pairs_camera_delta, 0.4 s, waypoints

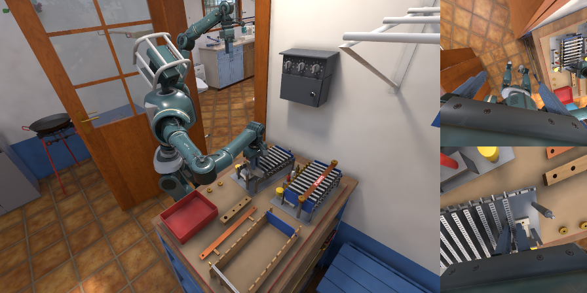R 169 96 1009, 8 82 56, -83 37 -42, 13. L 50 -515 1144, 9 82 57, 14 55 -82, 110. Base. Camera 1683, -9 -82 -57

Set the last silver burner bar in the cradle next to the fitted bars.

R: position x=-14 y=-17 z=-61 rotation rx=+1.6 ry=+11.7 rz=+8.5 grip=+6 | L: position x=+0 y=+1 z=+0 | base forward=-1 left=+0 turn_left=+0.0
